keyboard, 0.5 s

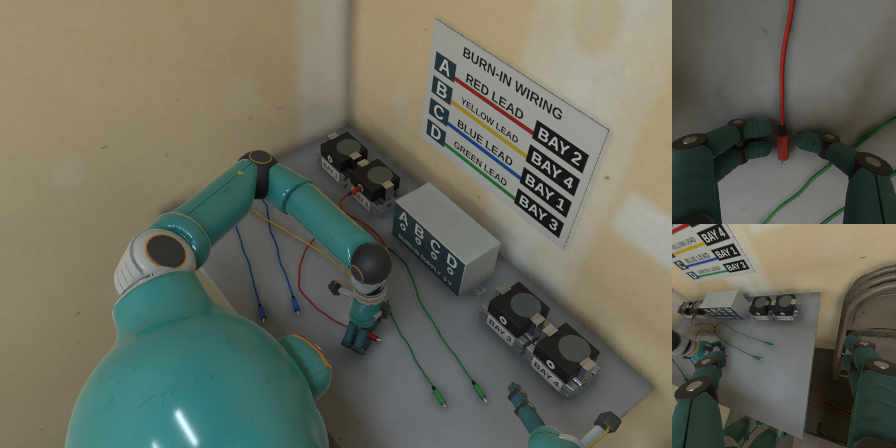R 296 847 405, 29 68 68, 75 28 -60, 126, tips 0 -75 146, 12 74 147, -12 74 147. L 60 1149 749, 0 100 2, 53 -2 85, 23, tips 0 20 130, 12 -20 130, -12 -20 130. Base. Camera 1148, 0 74 67, 100 0 0

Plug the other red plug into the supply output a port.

L> d1 s1 x15 thumb 0 -2 0 index 0 6 -1 middle 0 4 -1
